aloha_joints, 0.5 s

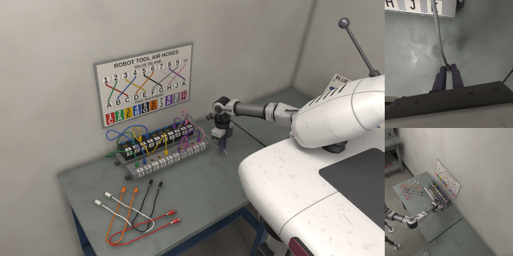R joints 57 107 -106 90 -73 82 2, 756 -156 88, -11 -7 -99, 43 -90 1, 14. Torso joints 619. Base. Camera -142 542 1025, 69 -41 -60, -47 -88 6
[1.000, 1.862, -1.849, 1.569, -1.276, 1.439, 0.042, 0.13, 0.619, 0.000, 0.000, 0.000]

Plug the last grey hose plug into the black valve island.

[1.246, 1.907, -1.620, 1.879, -1.438, 0.999, 0.372, 0.00, 0.620, 0.000, 0.000, 0.000]
